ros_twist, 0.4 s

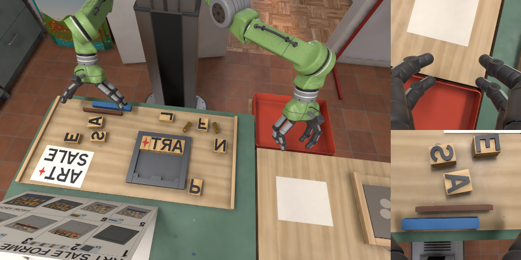R 394 -173 76, 50 0 -87, 0 -100 0, 126, tips 18 -100 128, 18 100 130, -18 100 130, -18 -101 129. L 470 496 120, 49 11 -87, 22 -97 0, 60, tips 18 38 147, 18 -38 146, -18 -38 147, -18 38 147. Base. Camera 802 214 751, -47 -3 -88, -12 99 3

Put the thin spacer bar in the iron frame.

right_twist: {linear: {x: 0.008, y: 0.009, z: -0.068}, angular: {x: 0.00, y: -0.02, z: 0.00}}
right_gripper: {position: 0.126}
right_thumb: {thumb_x: 0.000, thumb_y: 0.022, thumb_z: 0.020}
right_index: {index_x: 0.000, index_y: -0.031, index_z: 0.018}
right_middle: {middle_x: 0.000, middle_y: -0.031, middle_z: 0.018}
right_ring: {ring_x: 0.000, ring_y: 0.031, ring_z: 0.018}
left_twist: {linear: {x: 0.000, y: 0.000, z: -0.002}, angular: {x: 0.00, y: 0.00, z: 0.02}}
left_gripper: {position: 0.060}
left_thumb: {thumb_x: 0.000, thumb_y: 0.000, thumb_z: 0.000}
left_index: {index_x: 0.000, index_y: 0.000, index_z: 0.000}
left_middle: {middle_x: 0.000, middle_y: 0.000, middle_z: 0.000}
left_ring: {ring_x: 0.000, ring_y: 0.000, ring_z: 0.000}
cmd_vel: {linear: {x: 0.000, y: 0.000}, angular: {z: 0.000}}
